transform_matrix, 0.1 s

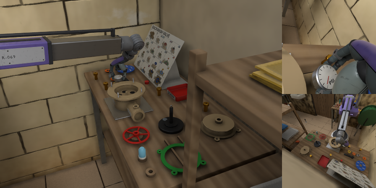R 750 60 100, 0 0 -100, -54 84 0, 42, tips 14 18 122, 25 75 123, 6 75 123, -8 29 72, -17 30 62. Base. Camera 170 -1062 694, 47 73 -49, 83 -56 -4
matrix: -0.844 -0.537 -0.003 0.750 -0.537 0.844 -0.005 0.060 0.005 -0.002 -1.000 0.100; gripper: 0.042; thumb: 0.014 0.018 0.122; index: 0.025 0.075 0.123; middle: 0.006 0.075 0.123; ring: -0.008 0.029 0.072; little: -0.017 0.030 0.062
base: 0.000 0.000 0.000

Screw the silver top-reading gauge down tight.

matrix: -0.999 -0.047 0.002 0.751 -0.047 0.999 -0.008 0.060 -0.002 -0.008 -1.000 0.100; gripper: 0.027; thumb: 0.018 0.051 0.111; index: 0.022 0.057 0.120; middle: 0.005 0.056 0.117; ring: -0.008 0.028 0.068; little: -0.016 0.030 0.060
